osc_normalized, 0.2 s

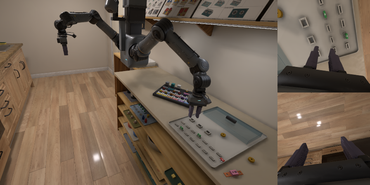R 566 -113 279, 0 0 -100, 0 100 0, 94. L -82 767 78, 5 9 -99, 89 -45 0, 31. Base. Camera 510 1234 572, -38 -79 -47, -91 41 5

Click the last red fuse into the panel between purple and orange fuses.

[0.000, 0.000, 0.000, 0.000, 0.000, 0.000, -1.00, 0.057, 0.332, -0.017, 0.177, -0.075, 0.158, 0.34, 0.000, 0.000, 0.000]
